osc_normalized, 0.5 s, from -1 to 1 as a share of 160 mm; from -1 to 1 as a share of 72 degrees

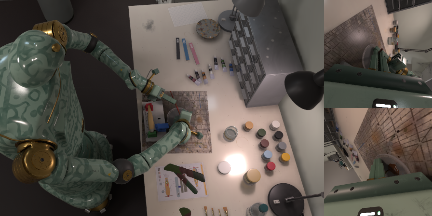R 612 79 17, 27 69 -67, -24 -62 -74, 0. L 547 131 68, 84 -32 -44, 23 -52 82, 4. Base. Camera 422 -522 1354, 5 43 -90, 100 -6 3

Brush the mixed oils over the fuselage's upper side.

[0.000, 0.000, 0.000, 0.000, 0.000, 0.000, 1.00, -0.021, -0.104, 0.001, 0.000, 0.000, 0.000, 1.00, 0.000, 0.000, 0.000]
